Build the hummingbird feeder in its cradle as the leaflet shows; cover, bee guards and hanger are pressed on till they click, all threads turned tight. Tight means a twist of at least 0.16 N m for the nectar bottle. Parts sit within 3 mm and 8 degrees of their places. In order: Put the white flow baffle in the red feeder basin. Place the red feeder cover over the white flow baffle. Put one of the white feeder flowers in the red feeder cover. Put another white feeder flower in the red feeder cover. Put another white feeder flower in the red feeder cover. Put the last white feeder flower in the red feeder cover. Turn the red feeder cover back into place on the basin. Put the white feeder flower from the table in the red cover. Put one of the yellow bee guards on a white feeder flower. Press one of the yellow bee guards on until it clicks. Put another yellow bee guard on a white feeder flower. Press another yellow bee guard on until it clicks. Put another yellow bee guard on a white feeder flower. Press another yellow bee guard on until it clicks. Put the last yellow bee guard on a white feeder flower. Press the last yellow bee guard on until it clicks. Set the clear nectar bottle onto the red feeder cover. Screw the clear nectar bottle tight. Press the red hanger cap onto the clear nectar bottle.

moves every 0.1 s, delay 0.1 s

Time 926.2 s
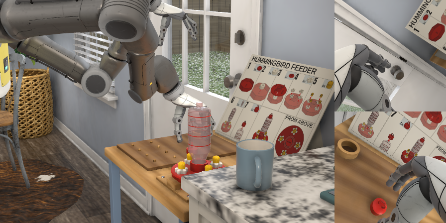C514 R515612608500600500594501534064t512511634i526591636m507591636r489543571e472515525 L507549696512595530403518483104t509510633i525388635m506387635r489387631e436580676

hold
R499499500
hold
hold
R499506500t501503500i500498500m500496500e502504505
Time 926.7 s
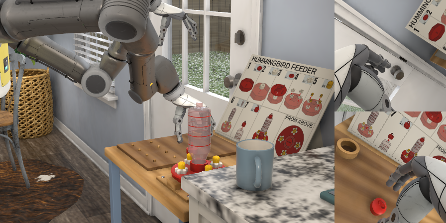C514 R515612608500600500594501534064t512511634i526591636m507591636r489543571e472515525 L507549696512595530403518483104t509510633i525388635m506387635r489387631e436580676

R499513500t501505500i500496500m500495500e502511503
R499517500m500495500e503514505
R498516500t501504500i500496500m500495500
R498512500501500499500t501504500i500495500m500494500
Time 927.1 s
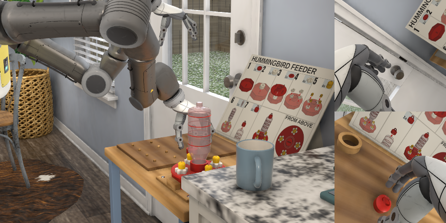C514 R515617608499600499594501534055t513515634i526587636m507586636r489543571e473518526 L507549696512595530403518483104t509510633i525388635m506387635r489387631e436580676

R498508500t501504500i500495500m500495500
R499503501t501504500i500494500m500494500
R499500501t501504500i500493500m500494500
Rt501504500i500493499m500494499
